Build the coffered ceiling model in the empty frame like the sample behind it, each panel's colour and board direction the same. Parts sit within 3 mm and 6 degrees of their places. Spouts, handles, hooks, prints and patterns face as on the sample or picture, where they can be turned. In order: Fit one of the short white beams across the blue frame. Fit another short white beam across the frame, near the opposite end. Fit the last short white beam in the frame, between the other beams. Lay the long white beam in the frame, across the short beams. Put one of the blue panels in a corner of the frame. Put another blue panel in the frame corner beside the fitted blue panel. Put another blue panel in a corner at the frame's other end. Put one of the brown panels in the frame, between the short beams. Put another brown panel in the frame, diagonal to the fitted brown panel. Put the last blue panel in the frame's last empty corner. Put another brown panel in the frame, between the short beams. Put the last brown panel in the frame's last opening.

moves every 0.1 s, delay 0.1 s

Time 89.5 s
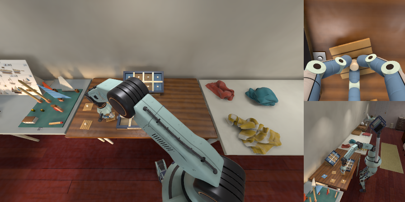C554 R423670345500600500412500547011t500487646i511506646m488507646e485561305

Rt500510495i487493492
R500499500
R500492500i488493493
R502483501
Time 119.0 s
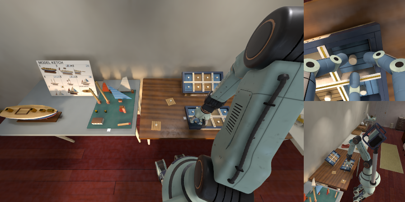C554 R581663333499600499428500570033t500479646i522513647m478514647e566520306

R456483506500501500500t500504498i492495497m507495497
R449493506500502501500t500501500i497498499m502498499
R446499504t500504499i494496498m506496498
R444500502500502501500t500499500i500499500m500500501
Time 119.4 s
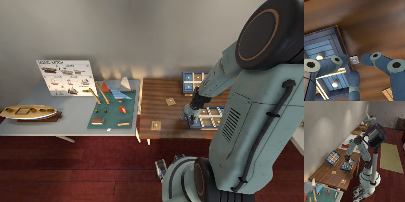C554 R561657336500600499430501571024t500481646i517510646m482511645e556515300

R445500499t500497501i502501501
R444500495500502501500
R445501491
R447501487501502501500
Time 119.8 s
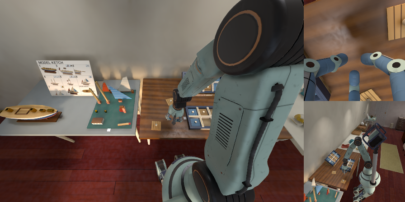C554 R537657334501600499432501573026t500479646i518510646m482510646e545515298

R448502485
R453503485500501501500
R465508489499501501500
R478511493499501501500
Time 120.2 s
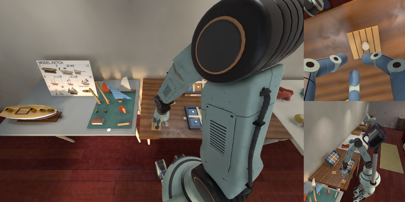C554 R516658328501600501433500574026t500479646i518510646m482510646e535516296

R489507497
R496502499
hold
hold
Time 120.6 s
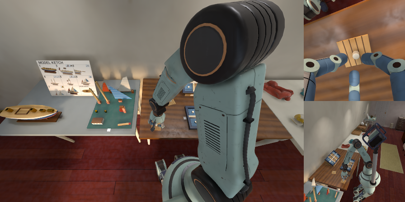C554 R511660327500600500434500575026t500479646i518510646m482510646e531518298

R500507502
R500513504
R500517504
R499518502t500506500i495497500m504498500
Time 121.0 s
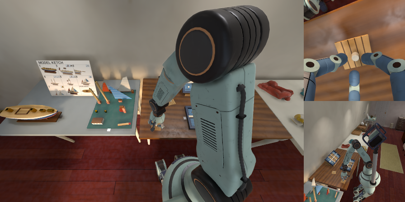C554 R511664328500600500434500575026t500479646i518510646m482510646e530520300

R500517501t500503500i498499500m501499500
R500513500t500505498i494497497m506497497
R500507500t500505500i496498500m504498500
Rt500504501m502499501
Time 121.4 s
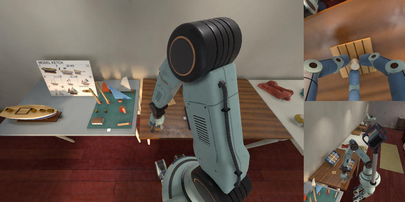C554 R511671328500600500434500575017t500484646i514508645m486508645e527525306

R500500500m501499502
Rt500504500i496498500m503498500
Rm504497500
Rt500503498i496498498m504498498
Rt500507496i491495495m509495495
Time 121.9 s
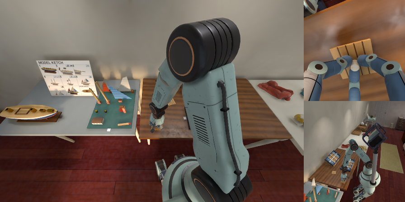C554 R511671328500600500434500575011t500488647i512507647m487507647e526525306

Rt500511494i487492491m513492491
R500499500i487492492m513492492
R501491500m513493492
R503481501
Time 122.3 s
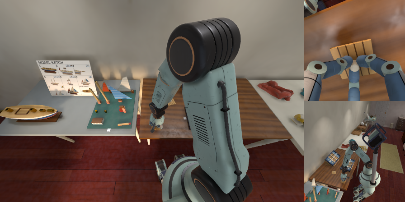C554 R511670328500600500434500575009t500488646i511506646m488506646e526525306

R514473503
R527470505
R539478508499499501500
R547489510499498501500
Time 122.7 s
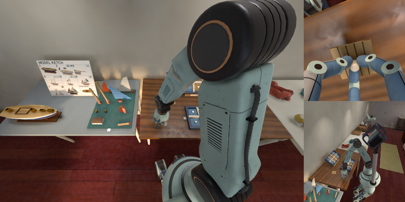C554 R519659330499600500433500575009t500488646i511506646m488506646e534517299

R552496510499498501500
R553499509
R553501508499499500500
R554501507498498500500
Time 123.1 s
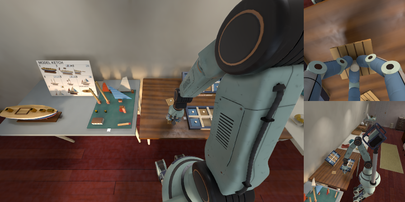C554 R542657334497600498432499573009t500488646i511506646m488506646e546515298

R555501505498498500500
R554501503499499500500
R553501501499499500500
R554501499499498500500
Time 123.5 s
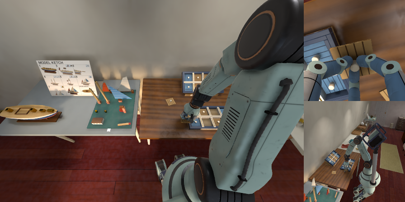C554 R565657336495600496430499572009t500488646i511506646m488506646e556516301

R554501497499498501500
R554501496499498501500
R552501495
R547503495499499500500
